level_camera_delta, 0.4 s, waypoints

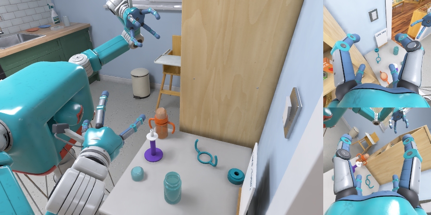R -129 310 405, 7 7 100, 99 -13 -6, 126, tips 0 -73 123, 72 0 123, 0 72 123, -72 0 123. L -53 181 759, 59 32 -74, -54 -52 -66, 98, tips 0 57 124, 55 0 124, 0 -55 124, -55 0 124. Base. Camera 657, -2 56 83, 100 3 0

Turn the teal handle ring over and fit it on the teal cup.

R500500499500500500500 L537562470509484531475t500490500i483500500m500517500r517500500 B501500499
